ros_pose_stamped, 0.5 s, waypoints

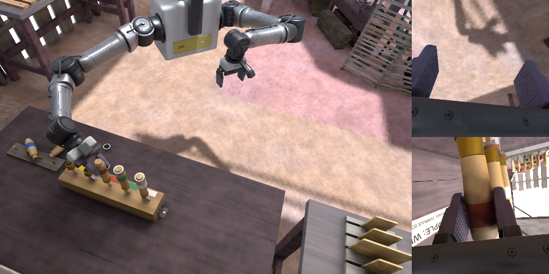R 605 -586 205, 75 41 -53, -48 88 1, 32. L 448 4 277, 0 0 -100, 0 -100 0, 94. Base. Camera 1151 -518 983, -53 32 -79, 45 89 6
right_pose: {position: {x: 0.6051, y: -0.5860, z: 0.2052}, orientation: {x: -0.213, y: 0.847, z: 0.122, w: 0.471}}
right_gripper: {position: 0.0317}
left_pose: {position: {x: 0.4480, y: 0.0036, z: 0.2766}, orientation: {x: -1.000, y: 0.000, z: 0.000, w: 0.000}}
left_gripper: {position: 0.0940}
base: {forward: 0.0000, left: 0.0000, turn_left: 0.000}

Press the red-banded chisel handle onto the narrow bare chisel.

right_pose: {position: {x: 0.6041, y: -0.5870, z: 0.2063}, orientation: {x: -0.214, y: 0.846, z: 0.121, w: 0.473}}
right_gripper: {position: 0.0000}
left_pose: {position: {x: 0.4482, y: 0.0029, z: 0.2767}, orientation: {x: -1.000, y: 0.000, z: 0.000, w: 0.000}}
base: {forward: 0.0001, left: 0.0000, turn_left: 0.000}
